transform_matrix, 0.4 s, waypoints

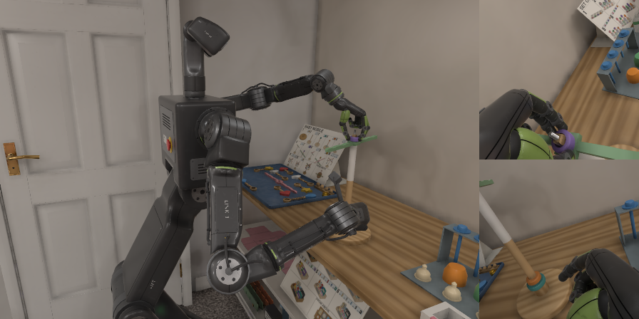R 398 -255 971, 19 85 -49, 98 -19 4, 47, tips 15 4 125, 16 89 126, 6 43 74, -10 40 66, -21 39 60. L 549 -110 1167, 2 -8 -100, -83 56 -6, 22, tips 16 -30 123, 21 -68 126, 4 -66 125, -10 -40 66, -21 -39 60. Base. Camera -236 -947 1383, 38 89 -27, 92 -39 0
right matrix: 0.063 0.980 0.187 0.398 0.489 -0.193 0.850 -0.255 0.870 0.038 -0.492 0.971; gripper: 0.047; thumb: 0.015 0.004 0.125; index: 0.016 0.089 0.126; middle: 0.006 0.043 0.074; ring: -0.010 0.040 0.066; little: -0.021 0.039 0.060
left matrix: -0.561 -0.828 0.021 0.549 -0.826 0.558 -0.081 -0.110 0.055 -0.063 -0.997 1.167; gripper: 0.022; thumb: 0.016 -0.030 0.123; index: 0.021 -0.068 0.126; middle: 0.004 -0.066 0.125; ring: -0.010 -0.040 0.066; little: -0.021 -0.039 0.060
base: 0.000 0.000 0.000

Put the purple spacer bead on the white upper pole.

right matrix: 0.062 0.980 0.187 0.397 0.491 -0.193 0.849 -0.255 0.869 0.039 -0.494 0.971; thumb: 0.016 0.004 0.125; index: 0.015 0.089 0.126; ring: -0.010 0.040 0.065
left matrix: -0.561 -0.828 0.021 0.549 -0.826 0.558 -0.082 -0.112 0.056 -0.063 -0.996 1.167; gripper: 0.007; thumb: 0.018 -0.048 0.117; index: 0.020 -0.056 0.123; middle: 0.005 -0.059 0.122
